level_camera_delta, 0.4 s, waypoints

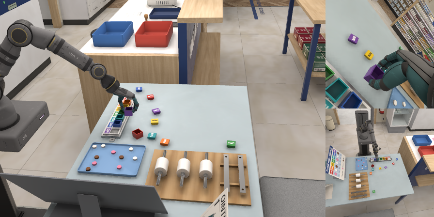R -185 746 1254, 0 100 0, 100 0 -6, 29, tips 13 19 104, 17 60 105, 3 61 105. Base. Camera 1682, -3 51 86, 100 5 0

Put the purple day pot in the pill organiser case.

R438526453501511500485t501515496i500489498m500495499 B500500500
